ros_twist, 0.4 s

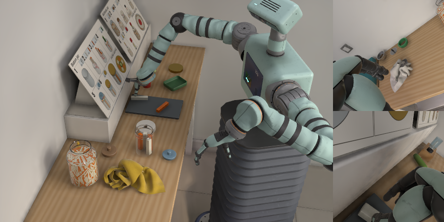R 480 -477 56, 25 -5 -97, -18 -98 0, 14, tips 12 21 105, 13 57 105, 5 37 62. L 356 433 434, 0 0 -100, -100 0 0, 81, tips 13 10 103, 18 -89 104, 3 -90 105. Base. Camera 695 1378 1383, -16 -77 -61, -98 19 2

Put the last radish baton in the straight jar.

right_twist: {linear: {x: 0.041, y: 0.003, z: -0.062}, angular: {x: 0.00, y: 0.00, z: 0.00}}
right_gripper: {position: 0.014}
right_thumb: {thumb_x: 0.000, thumb_y: 0.000, thumb_z: 0.000}
right_index: {index_x: 0.000, index_y: 0.000, index_z: 0.000}
right_middle: {middle_x: 0.000, middle_y: 0.000, middle_z: 0.000}
left_twist: {linear: {x: 0.000, y: 0.000, z: 0.000}, angular: {x: 0.00, y: 0.00, z: 0.00}}
left_gripper: {position: 0.081}
left_thumb: {thumb_x: 0.000, thumb_y: 0.000, thumb_z: 0.000}
left_index: {index_x: 0.000, index_y: 0.000, index_z: 0.000}
left_middle: {middle_x: 0.000, middle_y: 0.000, middle_z: 0.000}
cmd_vel: {linear: {x: 0.000, y: 0.000}, angular: {z: 0.000}}
